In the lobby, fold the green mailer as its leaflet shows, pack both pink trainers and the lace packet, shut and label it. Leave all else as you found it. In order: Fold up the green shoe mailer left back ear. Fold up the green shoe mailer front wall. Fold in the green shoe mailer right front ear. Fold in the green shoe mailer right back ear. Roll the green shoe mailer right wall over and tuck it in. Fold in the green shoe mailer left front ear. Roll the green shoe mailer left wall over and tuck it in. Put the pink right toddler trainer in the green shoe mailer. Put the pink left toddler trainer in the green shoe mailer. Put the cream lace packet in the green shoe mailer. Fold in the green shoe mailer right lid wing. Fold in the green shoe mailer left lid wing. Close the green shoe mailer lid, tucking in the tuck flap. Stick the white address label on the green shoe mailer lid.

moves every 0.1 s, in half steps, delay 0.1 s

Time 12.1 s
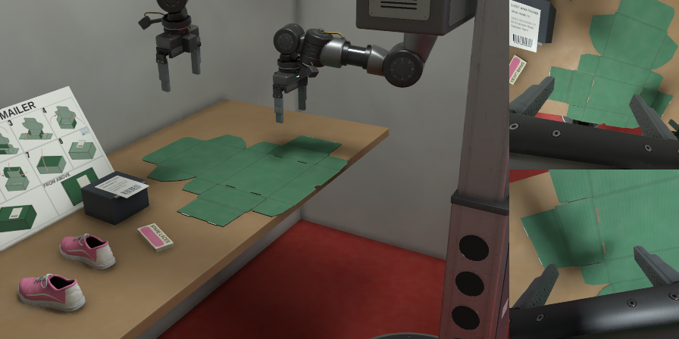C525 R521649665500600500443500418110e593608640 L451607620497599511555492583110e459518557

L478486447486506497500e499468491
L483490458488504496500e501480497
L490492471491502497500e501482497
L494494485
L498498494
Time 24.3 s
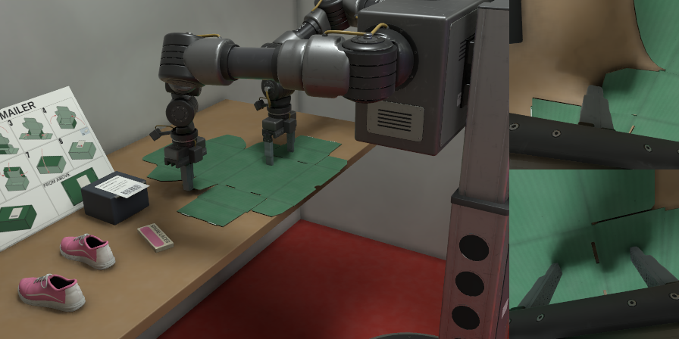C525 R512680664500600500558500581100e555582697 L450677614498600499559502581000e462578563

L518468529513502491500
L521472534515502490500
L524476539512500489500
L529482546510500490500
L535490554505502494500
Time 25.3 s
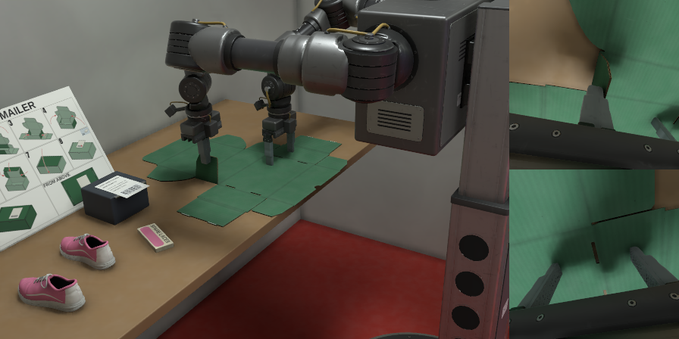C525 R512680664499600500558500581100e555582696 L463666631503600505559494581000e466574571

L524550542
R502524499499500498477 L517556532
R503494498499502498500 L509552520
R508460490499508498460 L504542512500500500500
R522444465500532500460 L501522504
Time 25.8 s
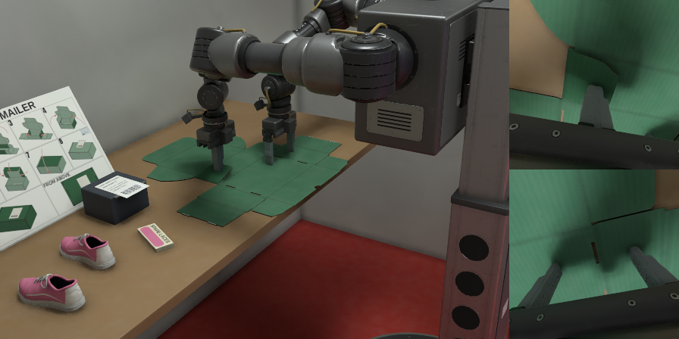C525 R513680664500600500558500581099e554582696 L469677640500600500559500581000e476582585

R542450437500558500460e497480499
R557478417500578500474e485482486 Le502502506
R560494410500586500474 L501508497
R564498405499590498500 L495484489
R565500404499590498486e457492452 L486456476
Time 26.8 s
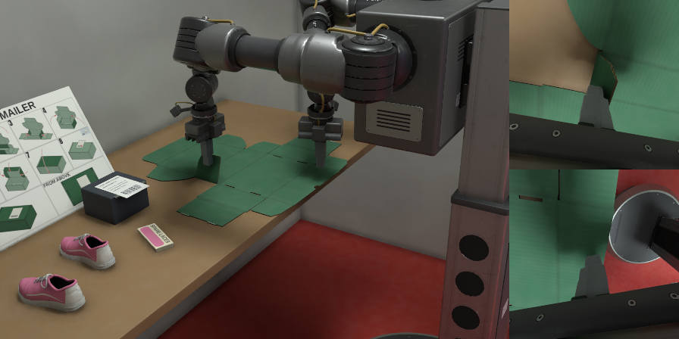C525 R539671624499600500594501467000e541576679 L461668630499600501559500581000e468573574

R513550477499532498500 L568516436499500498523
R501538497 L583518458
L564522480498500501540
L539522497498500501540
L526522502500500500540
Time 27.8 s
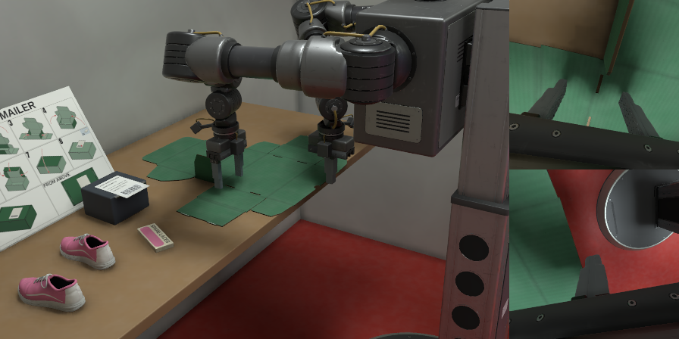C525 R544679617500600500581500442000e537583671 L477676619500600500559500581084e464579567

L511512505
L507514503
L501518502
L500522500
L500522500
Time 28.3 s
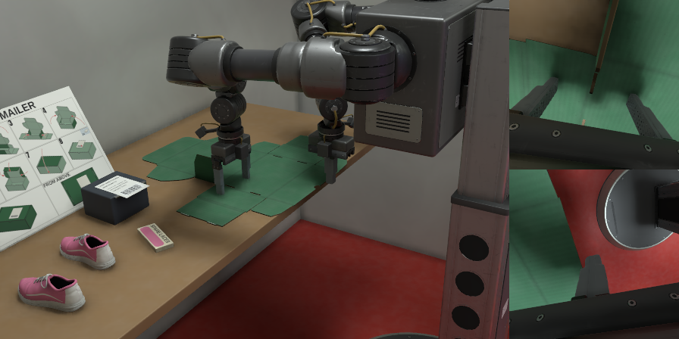C525 R544679617500600500581500442000e537583671 L479680620500600500559500581100e465582569

L499528498
L499532498
hold
L499534498
hold
hold
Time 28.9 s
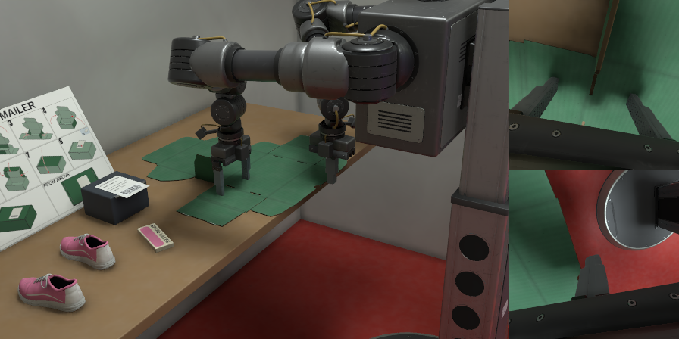C525 R544679617500600500581500442000e537583671 L479680620500600500559500581100e465582569

hold
hold
R492502503
R491502504
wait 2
R495502503
R492510506
R487516509
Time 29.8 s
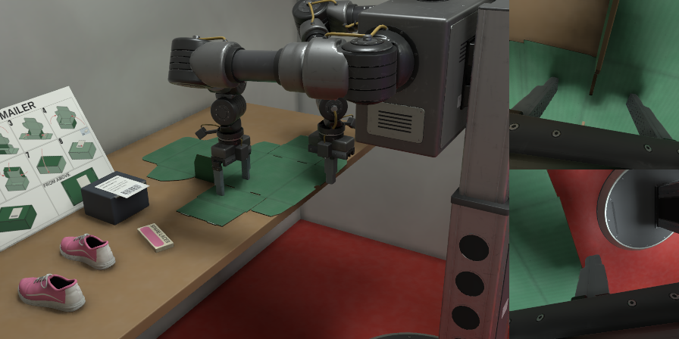C525 R544679617500600500581500442000e537583672 L479680620500600500559500581100e465582569

R487516509
R491510508
R490506507
R488504508
R488502508
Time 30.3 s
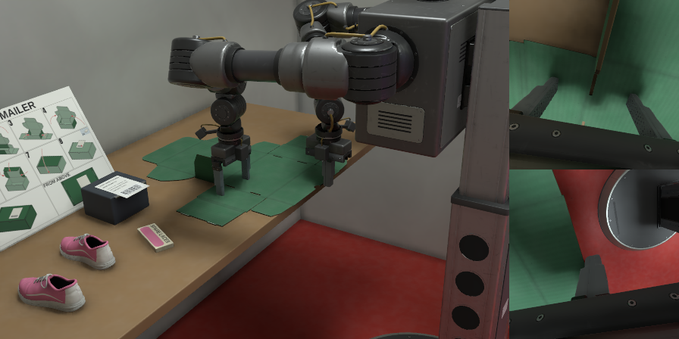C525 R542681618500600500581500442000e538585673 L479680620500600500559500581100e465582569

R490502507
R490498507
R487496509
R487490509
R485482510
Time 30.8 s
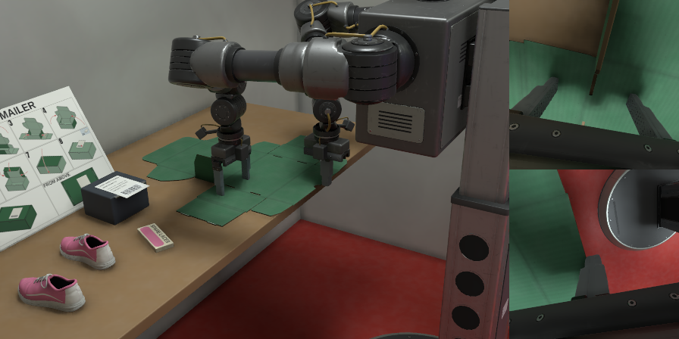C525 R541681619501600499581499442000e538585674 L479680620500600500559500581100e465582569

R485476510
R482470510
R481466511
R476462514
R471462518502500503500
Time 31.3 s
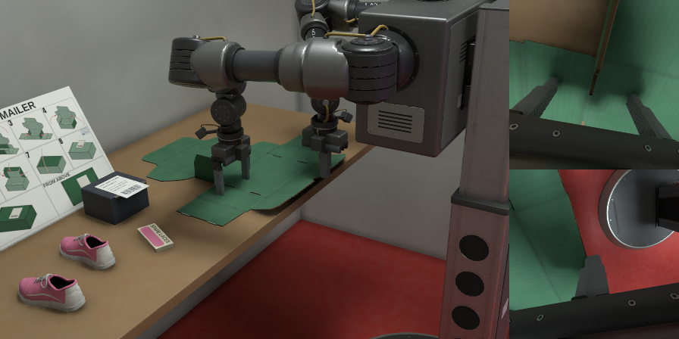C525 R540675620501600499581499442000e538579675 L479680620500600500558500581100e465582569

R469464522505500507500
R464468525507500510500
R459472528508500512500
R451478534507500510500e505462504
R446486537505500507500e509472513
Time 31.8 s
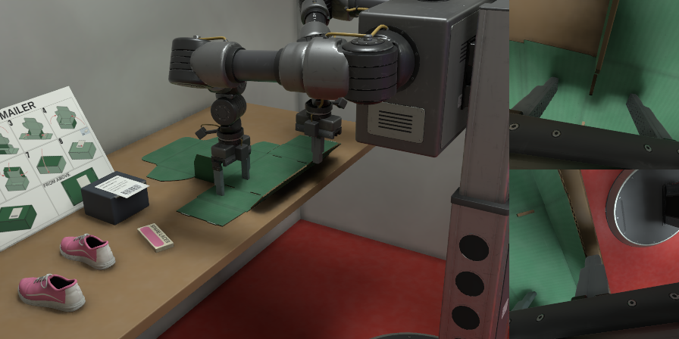C525 R535665624496600503581505442000e539570676 L479680620499600500558500581100e465582569

R439496542502500506500
R442508542
R443518541499500498500
R447526539497500495500
R453536535495500493500
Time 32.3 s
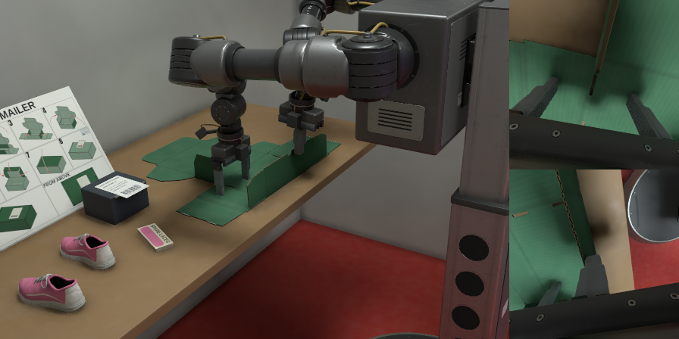C525 R522663632493600505581508442000e542566681 L479680620499600500558500581100e465582569

R460536530497500495500
R470538523
R476536519
R484532511
R487528509
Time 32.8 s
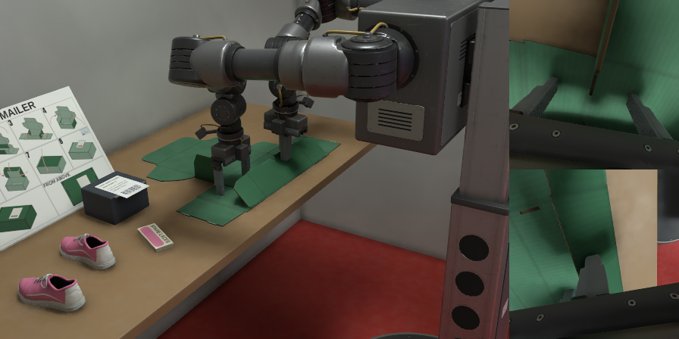C525 R514670638497600502581504442000e543572683 L479680620500600500558500581100e465582569

R488526508
hold
hold
hold
hold
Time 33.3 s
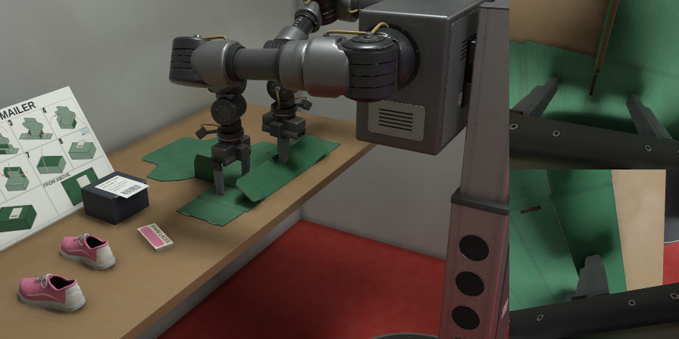C525 R513672639496600503581504442000e543574683 L479680620499600501558500581100e465582569

hold
hold
hold
hold
hold
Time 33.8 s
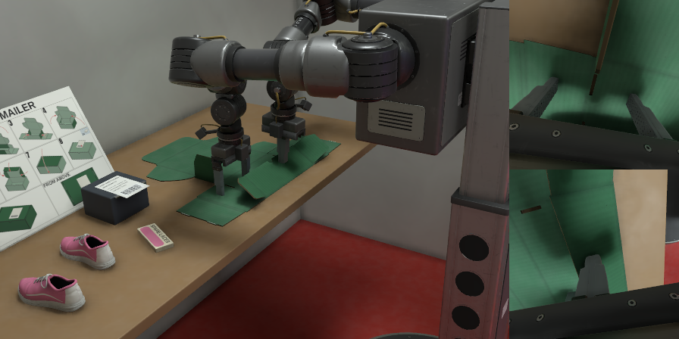C525 R513672639496600503581505442000e543574683 L479680620499600500558500581100e465582569

hold
hold
hold
hold
hold
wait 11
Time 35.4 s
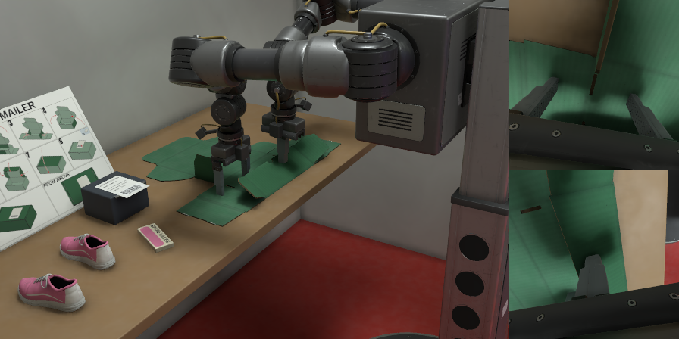C525 R513672639496600503581505442000e543574683 L479680620499600500558500581100e465582569

hold
hold
hold
hold
hold
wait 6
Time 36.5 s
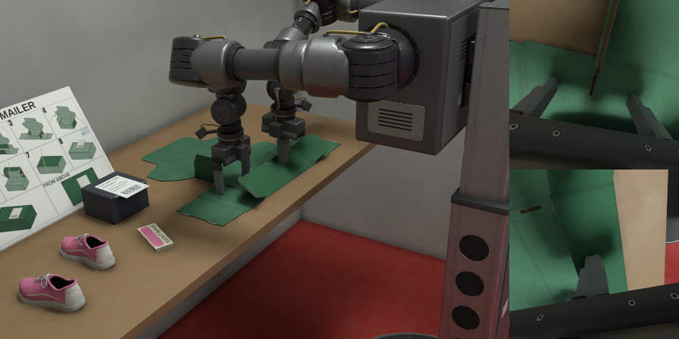C525 R513672639496600503581505442000e543574683 L479680620499600500558500581100e465582569

hold
hold
hold
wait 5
R498510501
R510492493
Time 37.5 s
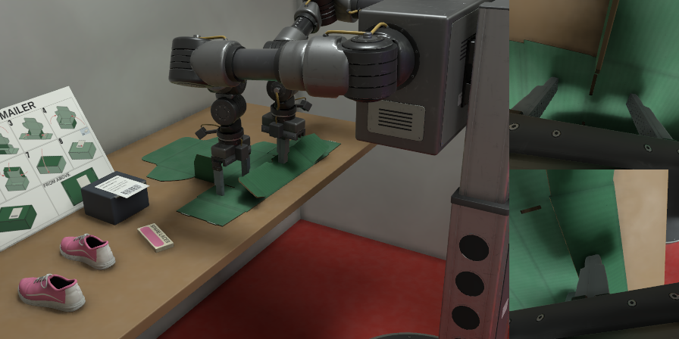C525 R513672639496600503581505442000e543574683 L479680620499600500558500581100e465582569

R525472483
R541466472e499468496
R551472465
R555488460
R559504466499500498516
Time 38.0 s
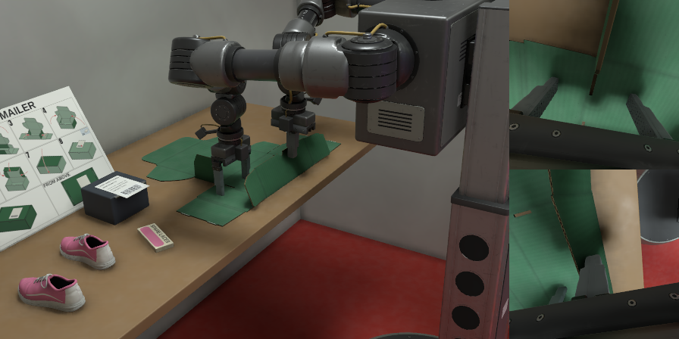C525 R521666634496600503581505442000e543569682 L479680620500600500558500581100e465582569

R574524505501500502500
R586538550505500507530
R592544577506500508500e541534559
R592544585506500508518e550536565
R586542589506500508500
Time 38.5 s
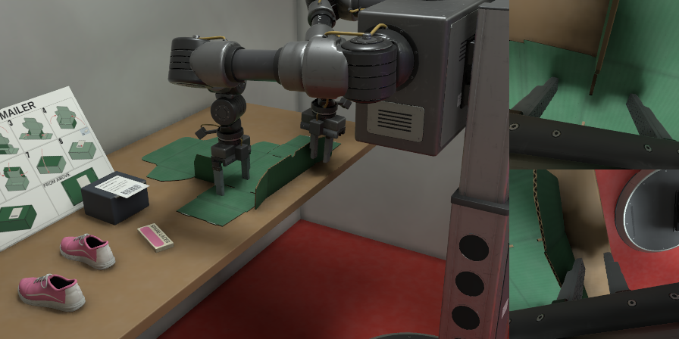C525 R541671638492600505581510442030e547574688 L479680620500600500558500581100e465582569

R575540592506500505500
R537526574504500502500
R494512551501500502504
R462504536
R453504530502500499510
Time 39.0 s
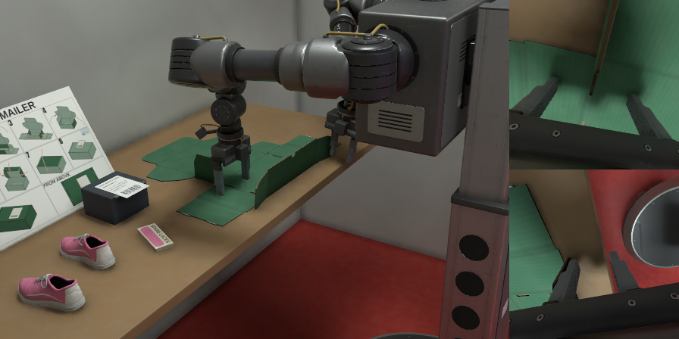C525 R554678656487599509580516442044e563581704 L479680620500600500558500581100e465582569

R445504523
R439504510499500498512
R436502491495500496500e478488481
R437500475493500490506e464490472
R438498463490500485500e458494463
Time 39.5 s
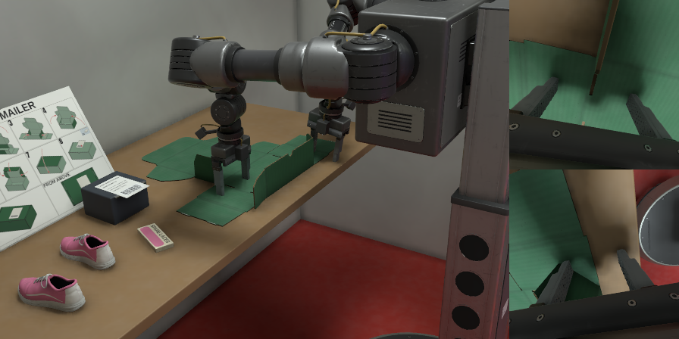C525 R542679660488599508580514442066e564580705 L479680620500600500558500581100e465582569

R442498458488500482478e458494463
R447498454488500486500
R457500452493500493460
R471502454498500497460
R484502460499500498460
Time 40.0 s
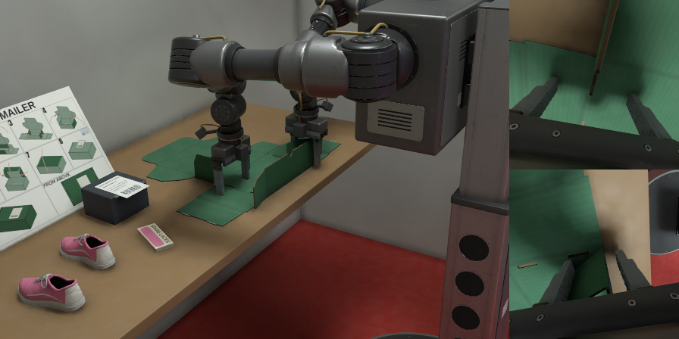C525 R529677649499600500581501442053e554579696 L479680620500600500558500581100e465582569

R495502472499498498471
R498502482
R493502493
R494504499500500500522
R494504516
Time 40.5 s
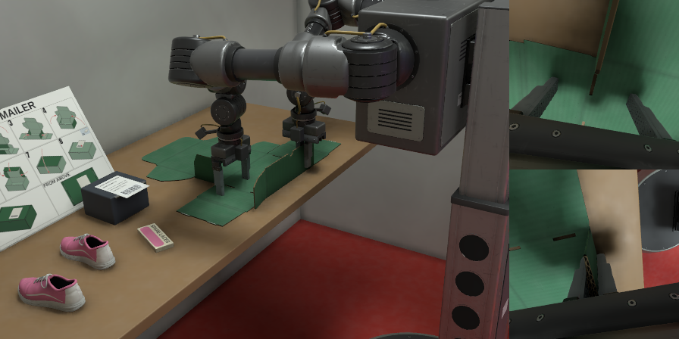C525 R528677642500600500582500442011e549579691 L479680620500600500558500581100e465582569

R495504535500500500540
R506504554499500498532
R519504560499500498529
R536502556
R542502554500498500487e549488546
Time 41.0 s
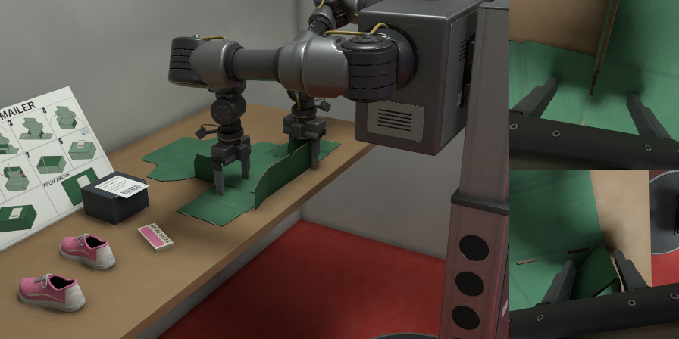C525 R530677650500600500582500442064e555579697 L479680620500600500558500581100e465582569

R527494578500482500500
R504488604500464500475
R473490606499438498500
R454498588499418498480
R441500572500408500500e499478498
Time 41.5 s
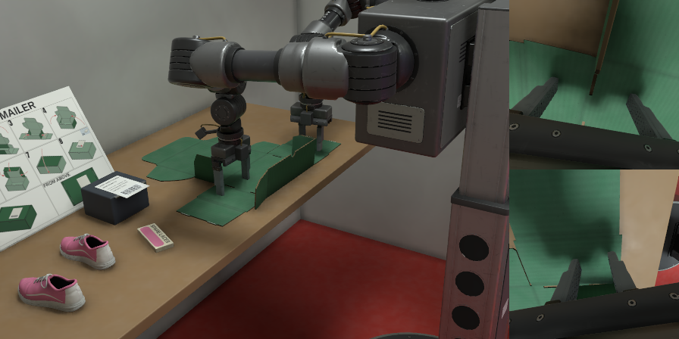C525 R534675670500600500593500463039e569574709 L479680620500600500558500581100e465582569

R439500571502406499489e485478489
R438500572502404499500e481478486
R439502571500406500491
R438502572500406500500e482500488
R440506568500410500495
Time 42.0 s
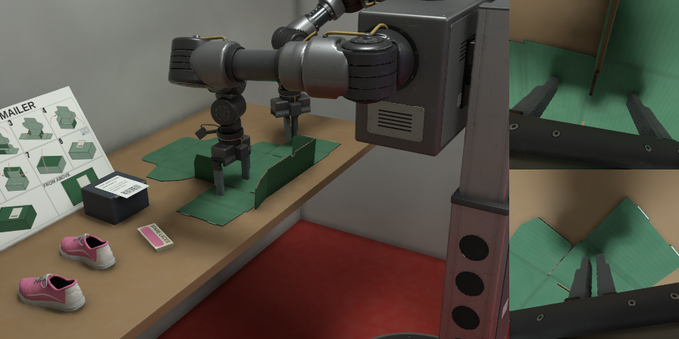C525 R520675688500600500591500541003e566570706 L479680620500600500558500581100e465582569

R452522550500430500500
R465532527501454502500e482530488
R480528509501478502500e492530498
hold
hold
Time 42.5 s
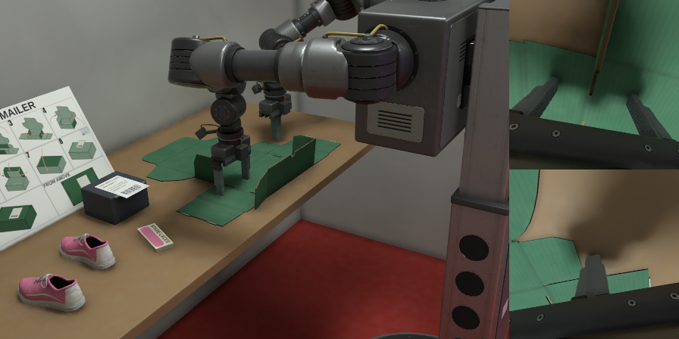C525 R510679698500600500558500581000e561575703 L479680620500600500558500581100e465582569

hold
R497504502
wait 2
R497506502499500498500
R497508502
hold
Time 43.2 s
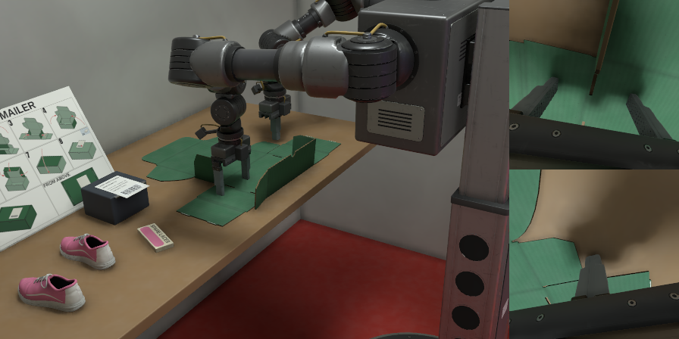C525 R510679698500600500558500581000e561575703 L479680620500600500558500581100e465582569

hold
hold
R493510497
R490514492
R490516492
R489512495
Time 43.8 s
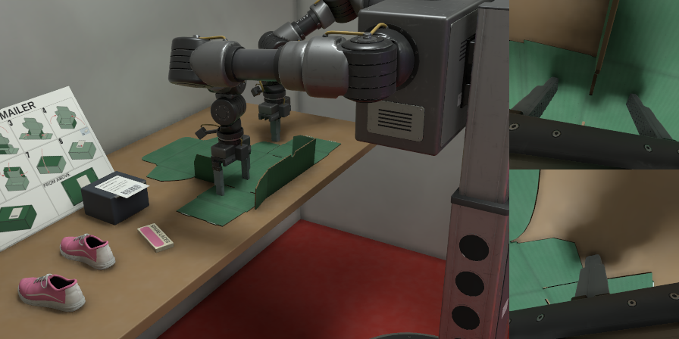C525 R510680697500600500558500582000e560576702 L479680620500600500558500581100e465582569

R492508496
R490508492
R489508491
R489508491
R490506492
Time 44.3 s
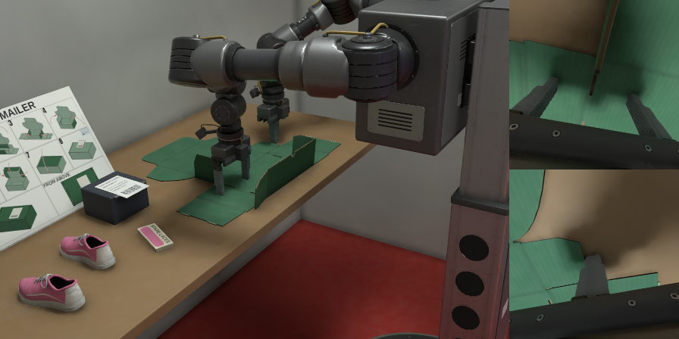C525 R509681696500600500558500581000e559577701 L479680620500600500558500581100e465582569

R490504492
R489496491500500500500
R487488492
R486480490
R485476486
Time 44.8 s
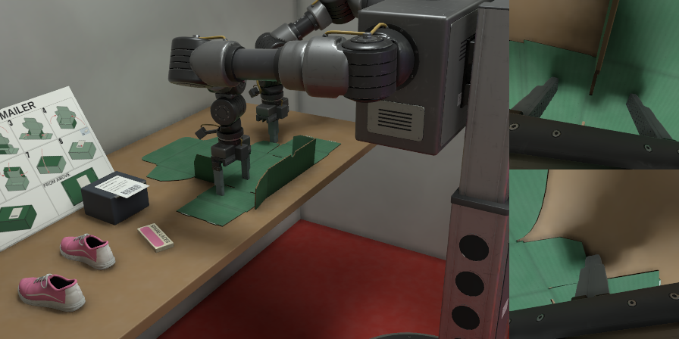C525 R509680695501600502558498581000e558576700 L479680620500600500558500581100e465582569

R481470484492500506500
R479468480487498506500
R476468475487498509500
R472472470487498509500
R468478464487500509500
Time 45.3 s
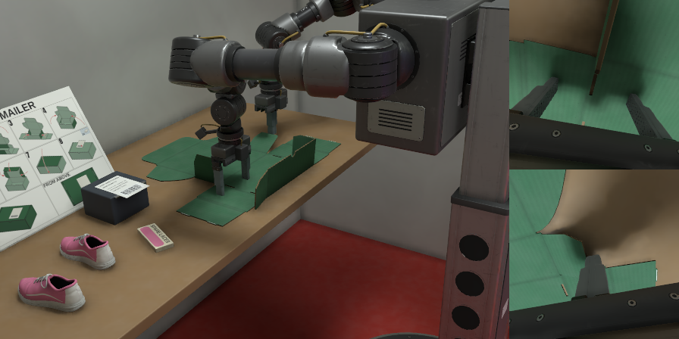C525 R507671693498600498558503581000e560571702 L479680620500600500558500581100e465582569

R464484459487500506500
R459490451
R460494452500500500500
R458500449505500497500
R457510447510500493500
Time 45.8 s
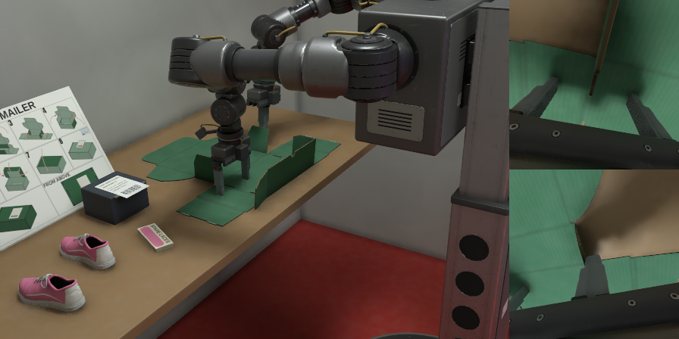C525 R500666683494599492558510581000e557569699 L479680620500600500558500581100e465582569

R459526451510500490500 L501534497
R461540454510500490500
R467552462
R475556471503500498500 L501534497
R484552484
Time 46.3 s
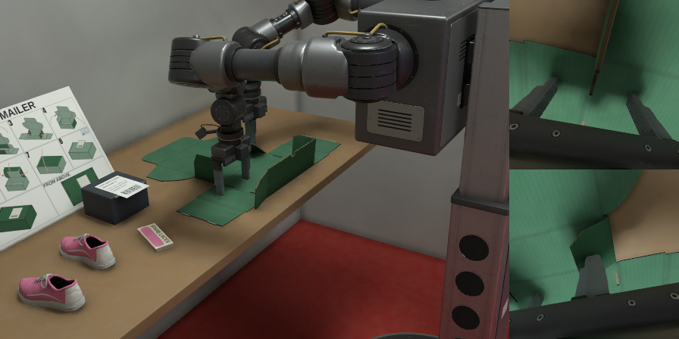C525 R491672671500600499558501581000e544574684 L479680620500600500558500581100e465582569

R490542492
R493526497
hold
hold
R497508502
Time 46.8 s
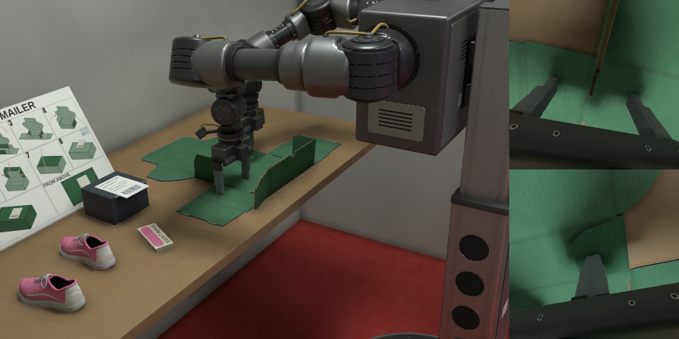C525 R489678668500600501558500581000e541579680 L479680620499600501558500581100e465582569

R502484511
R511458524e518456529
R523444545
R536450560
R544474567
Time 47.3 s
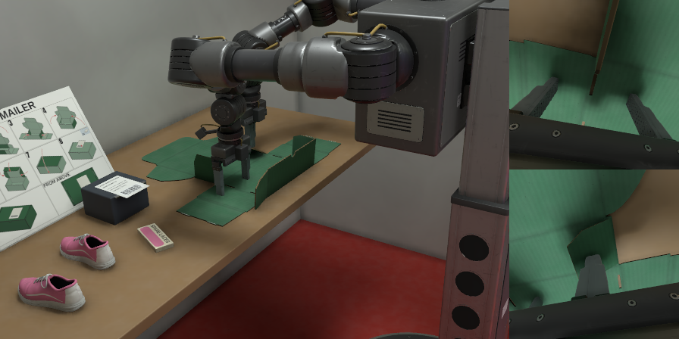C525 R492671672500600500558500581000e545573685 L479680620500600500558500581100e465582569

R536496570500500500500
R494508569506500508500
R445512565512500518500
R417514552518500522500
R414516537518500522500
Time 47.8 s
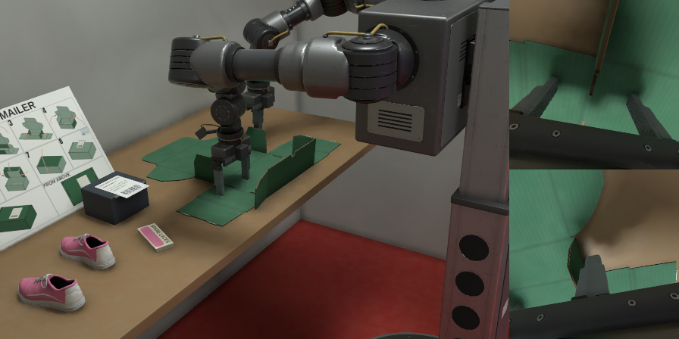C525 R495668688494600504558501581000e552570694 L479680620500600500558500581100e465582569

R436516505510500515500
R464514479505500507500
R483510475
hold
hold
